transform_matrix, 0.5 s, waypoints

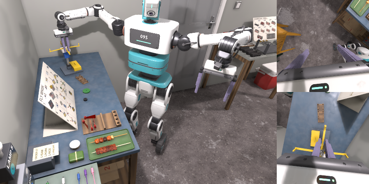R 180 -654 218, 1 1 -100, 87 -49 0, 17. L 351 472 325, 0 0 -100, 0 -100 0, 128. Base. Camera 1170 453 871, -72 -33 -60, -45 89 5
right matrix: 0.485 0.874 0.012 0.180 0.874 -0.485 0.015 -0.654 0.018 0.003 -1.000 0.218; gripper: 0.017
left matrix: 1.000 0.001 0.001 0.351 0.001 -1.000 0.000 0.472 0.001 0.000 -1.000 0.325; gripper: 0.128
base: 0.000 0.000 0.000

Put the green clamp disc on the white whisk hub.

right matrix: 0.500 0.866 0.006 0.190 0.866 -0.500 0.010 -0.635 0.012 0.000 -1.000 0.236; gripper: 0.057
left matrix: 1.000 0.002 0.001 0.351 0.002 -1.000 0.000 0.472 0.001 0.000 -1.000 0.325
